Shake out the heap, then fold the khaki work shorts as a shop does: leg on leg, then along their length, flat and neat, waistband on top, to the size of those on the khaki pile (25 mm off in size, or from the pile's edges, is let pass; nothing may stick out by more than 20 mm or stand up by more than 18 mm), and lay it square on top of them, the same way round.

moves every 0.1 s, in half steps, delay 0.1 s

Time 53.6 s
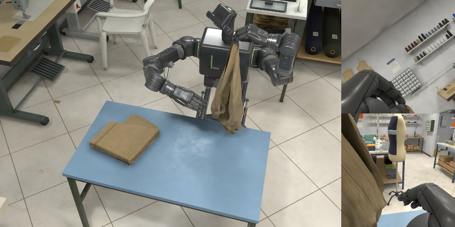C543 R528793581555577534572478434096t515492624i521602625m504604625r488604622l472603603e475793650 L570723600431564534557577472000t518451621i521438626m504446624r488449622l472447609e629778609

R549494489481484505500t500508502i500498501m500498501r500497500l500498501
R547494490483484503500t500493498i500507498m500498500
R546494492483484503500t500498499i500503498m500496500r500497500l500499500
R542496494485486503500t500496498i500500499
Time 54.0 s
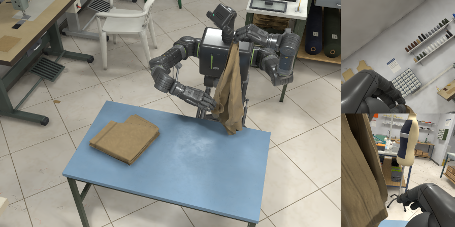C543 R537792578549582530579472446086t515498626i521599626m504601626r488600622l472598606e484791645 L570723600431564534557577472000t518451621i521438626m504446624r488449622l472447609e629778609

R540496493485488503500t500507501i500495501m500498500r500497500
R534496494487490504500t500500499i500499500m500498500l499502499
R529496497489490502500t500507501i500497501m500498500r500499500
R518498499494494501500t500515501i500492501m500495500
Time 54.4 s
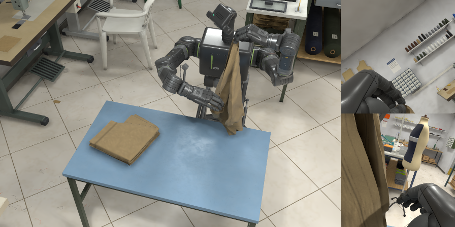C543 R545792575544586526584470456082t515500625i521596626m504598625r488597622l473595607e492790641 L570723600431564534557577472000t518451621i521438626m504446624r488449622l472447609e629778609

Rt500501500i500501500m500499500
R499498504t500493499i500502499m500501500
hold
hold
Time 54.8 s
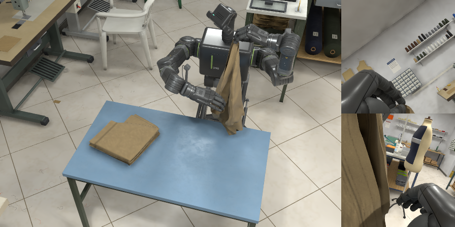C543 R546792575544586525585469458080t515501625i521596626m504596625r488597622l473595607e494789641 L570723600431564534557577472000t518451621i521438626m504446624r488449622l472447609e629778609

hold
hold
R497498506
hold
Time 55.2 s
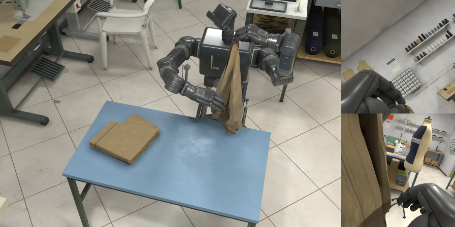C543 R546792575544586525585469458084t515497625i521596626m504597625r488597622l473595607e494789641 L570723600431564534557577472000t518451621i521438626m504446624r488449622l472447609e629778609

hold
hold
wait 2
R503502507502498500500i500501500r500499500l500502499
R506508509504498501500t500505501i500498500m500499500r500498500l500501500
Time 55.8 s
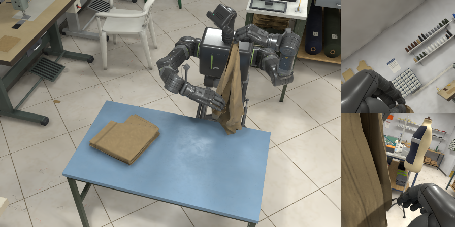C543 R546792575544586525585469458084t515497625i521596626m504597625r488597622l473595607e494789641 L570723600431564534557577472000t518451621i521438626m504446624r488449622l472447609e629778609

R510512514508496501500t500501500i500499500m500498500
R512514514510494502500t500507501i500497501r500497500l499500500
R515516517510494502500t501521500i500490501m500494500
R517518517512494500500t500501500i500497500m500496500r500497500l500498501
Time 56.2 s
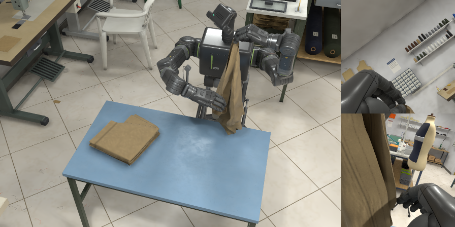C543 R548794577542585531587472459080t515500625i521595626m504595625r488595622l473595607e495790640 L570723600431564534557577472000t518451621i521438626m504446624r488449622l472447609e629778609

R517520519512494500500t500497499i500500499e507506493
R517518519512492500500t499492499r500497500l500497501
R515516517510494502500t500507499i500499500m500498500r500495500l500496501
R513516517510494502500t500499500i500499500r500498500l500499500
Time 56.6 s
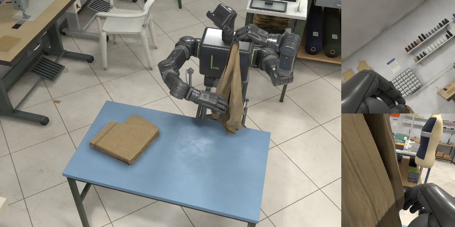C543 R551798580540583539589476460073t515504625i521592626m504592625r488592622l472593608e496792639 L570723600431564534557577472000t518451621i521438626m504446624r488449622l472447609e629778609

R512514514508494501500t500502500i500498500r500496500l500498501
R508512512506496501500t500496500i500498500r500501500l500501500
R504506509504498501500
hold
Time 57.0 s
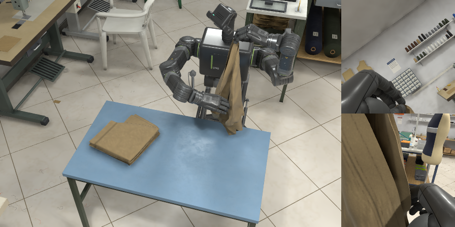C543 R553801583538581546590479463069t515506625i521590626m504590625r488588622l472591609e497794639 L570723600431564534557577472000t518451621i521438626m504446624r488449622l472447609e629778609

hold
hold
hold
hold
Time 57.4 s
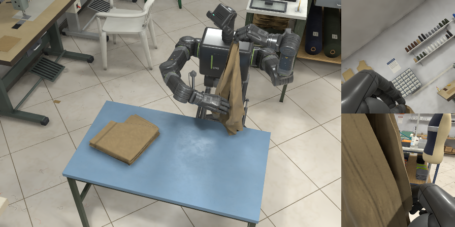C543 R554802583537580546590479463070t515505625i521589626m504590625r488590622l473590609e497794638 L570723600431564534557577472000t518451621i521438626m504446624r488449622l472447609e629778609

hold
hold
hold
hold
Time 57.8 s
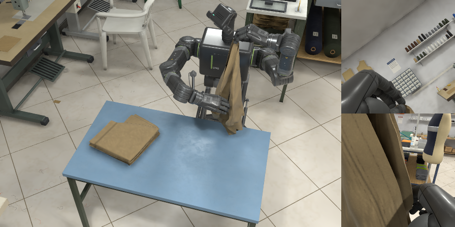C543 R554802583537580546590479463070t515505625i521589626m504590625r488590622l473590609e497794638 L570723600431564534557577472000t518451621i521438626m504446624r488449622l472447609e629778609

hold
hold
hold
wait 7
Rt500501500i500499500m500497500r500497500l500498500
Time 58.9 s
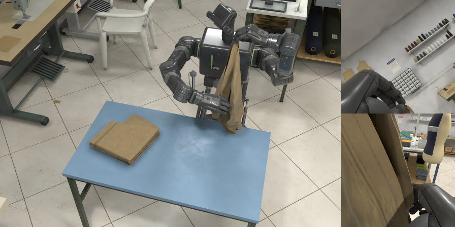C543 R554802583537580546590479463070t515505625i521589626m504590625r488590622l473590609e497794638 L570723600431564534557577472000t518451621i521438626m504446624r488449622l472447609e629778609

Rt500503500i500497500m500495500r500495500l500496500
Rm500495500r500495500l500497500
Rm500495500r500495500l499500499
Rt500503500i500497500m500495500r500495500l499502499
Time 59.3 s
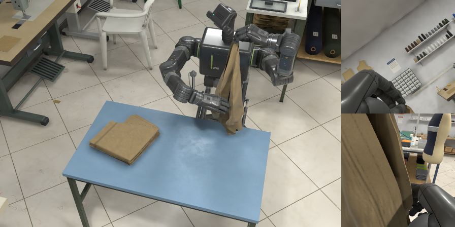C543 R554802583537580546590479463064t515507625i521586626m504585625r488585622l474583611e497794638 L570723600431564534557577472000t518451621i521438626m504446624r488449622l472447609e629778609

Rm500495500r500495500l499503498
Rt500503500i500497500m500495500r500495500l499508498
Rt500503500i500496500m500495500r500495500
Rt500503500m500495500r500495500
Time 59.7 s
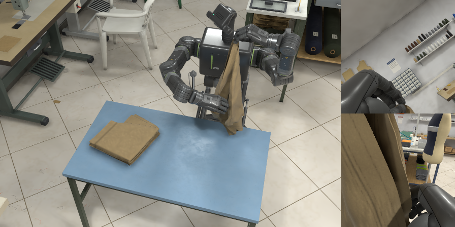C543 R554802583537580546590479463056t515510625i521583626m504579626r488579622l473586610e497794638 L570723600431564534557577472000t518451621i521438626m504446624r488449622l472447609e629778609

Rt500503500i500496500m500495500r500495500
Rt500504500i500495500m500495500r500495500
Rt500504500i500495500m500495500r500495500
Rt500504500i500494500m500495500r500495500
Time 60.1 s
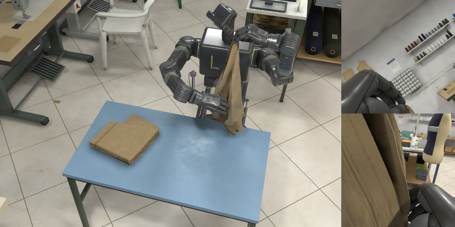C543 R554802583537580546590479463047t515514625i521578626m504573626r488573622l472590609e497794638 L570723600431564534557577472000t518451621i521438626m504446624r488449622l472447609e629778609

Rt500505500i500493500m500495500r500495500
Ri500493500m500495500r500495500
Rt500505500i500493500m500494500r500495500
Rt500505500i500493500m500494500r500495500
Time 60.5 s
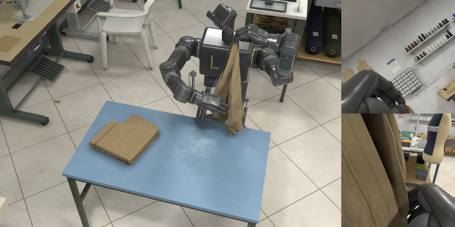C543 R554802583537580546590479463035t515519625i521570626m504567626r488567622l472590609e497794638 L570723600431564534557577472000t518451621i521438626m504446624r488449622l472447609e629778609

Rt500506500i500493500m500494500r500495500
Rt500506500i500493500m500494500r500495500
Rt500506500i500493500m500494500r500495500
Rt500506499i500493499m500494499r500495500
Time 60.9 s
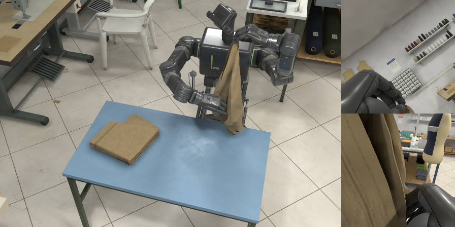C543 R554802583537580546590479463020t515525625i521562626m504559626r488561622l472590609e497794638 L570723600431564534557577472000t518451621i521438626m504446624r488449622l472447609e629778609

Rt500506499i500493499m500494499r500495500
Rt499505500i500493500m500495500r500495500
Rm500496500r500495500
Rt500504500i500494499m500495500r500495500
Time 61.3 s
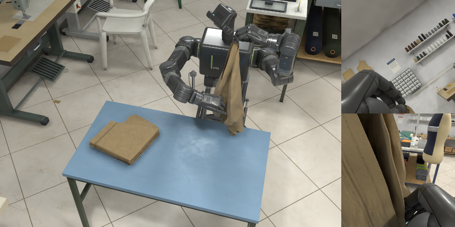C543 R554802583537580546590479463007t515531624i521554626m504553625r488555622l472590609e497794638 L570723600431564534557577472000t518451621i521438626m504446624r488449622l472447609e629778609

Rt500505500i500494498m500495500r500495500
Rt500506500r500495500
Rr500496500
Rt500504499i500498500
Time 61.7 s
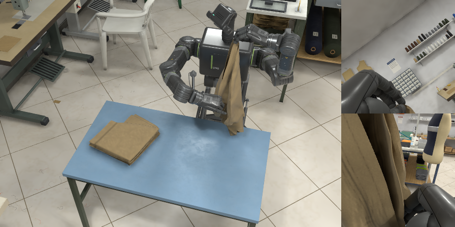C543 R554802583537580546590479463001t515533625i521550625m504549626r488549622l472590609e497794638 L570723600431564534557577472000t518451621i521438626m504446624r488449622l472447609e629778609

Rt502522492i499490496m500493496
Rt504537482i498480491m501488493l500499500
Rt507547472i497475486m502485491l500498501
Rl500498501
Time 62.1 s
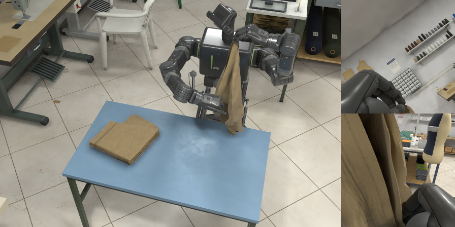C543 R554802583537580546590479463000t515534625i521549625m503548626r488547622l472589609e497794638 L570723600431564534557577472000t518451621i521438626m504446624r488449622l472447609e629778609

Rl500497501
Rt506543474l500499500
hold
hold
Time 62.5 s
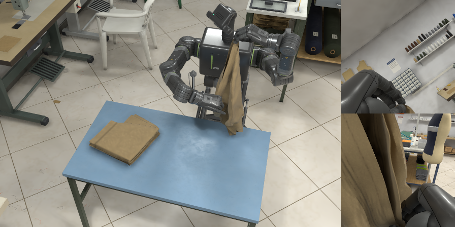C543 R554802583537580546590479463000t516538624i521551626m503547625r488547622l472585610e497794638 L570723600431564534557577472000t518451621i521438626m504446624r488449622l472447609e629778609

Rl500503499
hold
hold
hold
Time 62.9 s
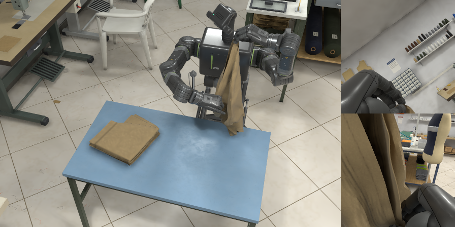C543 R554802583537580546590479463000t516538624i521552626m503547625r488547622l472585610e497794638 L570723600431564534557577472000t518451621i521438626m504446624r488449622l472447609e629778609

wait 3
R491496506498504500500 L502496502500496500500
R482492509496510499500 L504496501500492500500
R474490509494512501500 L504498499500488500500
R474490509492514500500 L504498499498486498500e524504501
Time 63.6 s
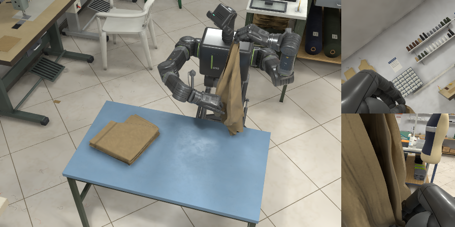C543 R552801583539581544589479460000t516538624i521552626m503547625r488547622l472585610e493795640 L571723600430564532558577473000t518451621i521438626m504446624r488449622l472447609e630778609

R471492511492514500500 L507498497498486498500
R471490511492516500500 L511496498500484498500
R469486512492516500500 L509496498500484498500
R467486512492518500500 L509498498500482498500
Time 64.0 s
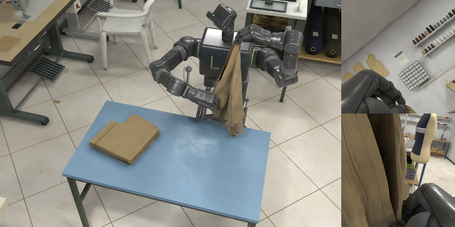C543 R547800584542583536585477453000t516538624i521552626m503547625r488547622l472585610e483796644 L572723599428565525562576479000t518451621i521438626m504446624r488449622l472447609e635779609

R467486514489518502500e451496533 L507498497498482498500
R467484514489520502500e453494534 L509498496498480498500
R467482514489520502500e454494538 L509498496500480498500
R463482513490520500500e456496537 L511498496500478498500
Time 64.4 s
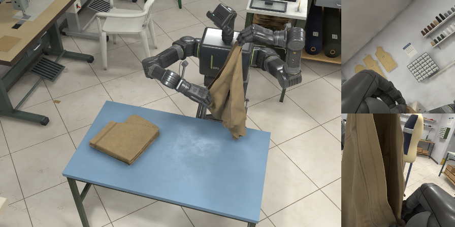C543 R541797586545586525579475444000t516538624i521552626m503547625r488547622l472585610e473795651 L574723597427566516565575487000t518451621i521438626m504447624r488449622l472447609e639780609

R465480514488522500500 L509498496500478498500
R465478514487522502500 L511498496498478498500
R464476516487524502500 L509500496498476498500
R464474516487524502500 L511500496498476498500
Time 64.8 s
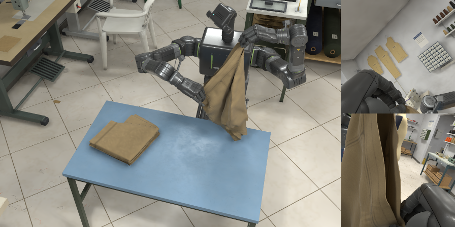C543 R533794588547587511570470435000t516539624i521552626m503547625r488547622l472586610e464795660 L575724595426568505567574497000t518451621i521438626m504447624r488449622l472447609e644781609

R466474516487524502500 L509500494500476498500
R466472516487524502500 L511498494500476498500
R469472514487524502500 L509500494500474498500
R469472514487526502500 L511502494499474496500
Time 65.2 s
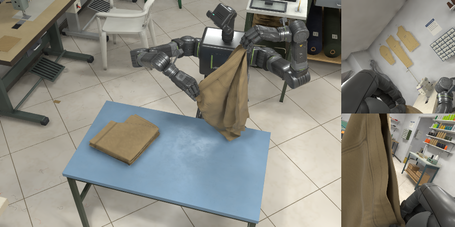C543 R527789590547588495559465427000t516539624i521552626m503547625r488547622l472586610e456793669 L577725593428569492568573508000t518451621i521438626m504447624r488449622l472447609e649782610

R471470515486526501500 L509500496499474496500
R471470515486526501500 L509500494500474498500
R475468516487528504500e482476543 L509502494500472498500
R477468514490528508500 L509504494500472498500
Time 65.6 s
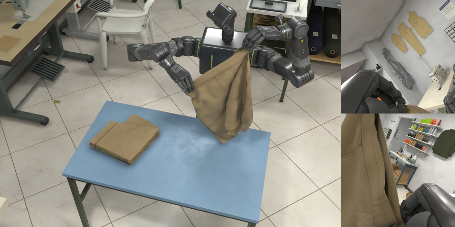C543 R520784592543587478545458421000t516539624i521552626m503547625r488547622l472586610e451791678 L579725590432570479567571521000t518451621i521438626m504447624r488449622l472447609e654781612

R479464516490528508500i496472485 L509506496500470498500
R479464516490528508500 L509508494502470498500
R479464516490530508500 L509512494502472498500
R481462517490530510500 L507512493502472498500m501510494
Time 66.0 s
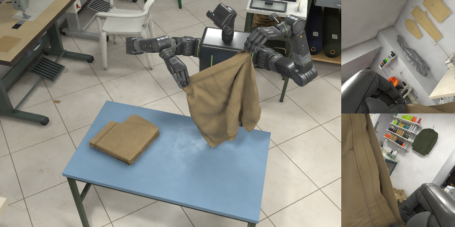C543 R515777594533587465531455417000t516539624i522552626m503547625r488547622l472586610e449785685 L581727588438571467563570535000t518451621i521438626m504447625r488449622l472447609e658780613

R483460517490528510500 L507514495503472496500
R485458517490526508500 L507516495503472496500
R486458520490526508500 L507518495500474498500
R486460518490526508500 L507518493500474498500e513494508
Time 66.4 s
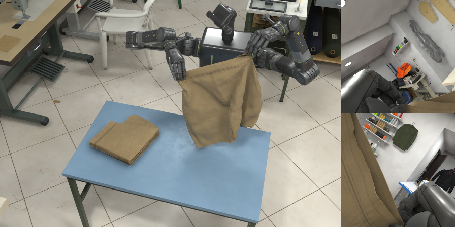C543 R511770596520586454518450415000t516539624i522552626m503547625r488547622l472586610e450780689 L582731586447573457556568547000t518451621i521438626m504446625r488449622l472447609e661780615

R488460518490526508500 L505520495502474498500e513494508
R491460517491524506500 L505518495502476498500
R493460517491524506500 L505518495500476498500
R491462517493522507500e515468507 L505520495500478498500
